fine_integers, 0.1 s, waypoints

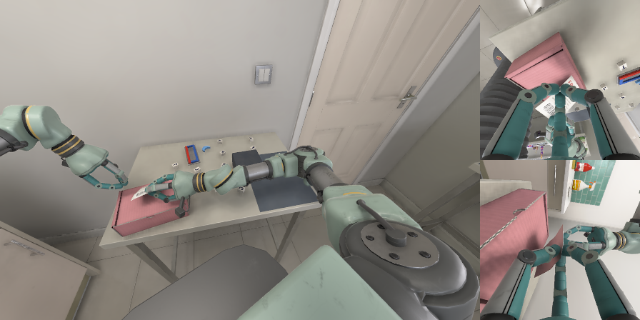R 515 27 995, 49 85 -18, 42 -5 91, 0, tips 0 -8 146, 5 3 146, -5 4 146. L 597 106 998, -14 -32 -94, 98 -19 -8, 3, tips 0 9 147, 8 -4 147, -8 -5 147. Base. Camera 99 -44 1405, 63 -40 -67, -53 -85 0
51549,2661,99527,10519,21064,19549,0,0,-753,14622,549,322,14624,-534,391,14620,59676,10602,99817,22593,18970,-4730,298,0,939,14686,834,-445,14681,-844,-461,14687,0,0,0

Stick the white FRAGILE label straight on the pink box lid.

51411,2630,98264,12133,21503,19675,1080,0,798,13714,-1375,-790,13203,1367,-807,13217,59689,10605,99807,22582,18923,-4720,318,0,941,14714,871,-454,14698,-839,-445,14688,-1,2,4
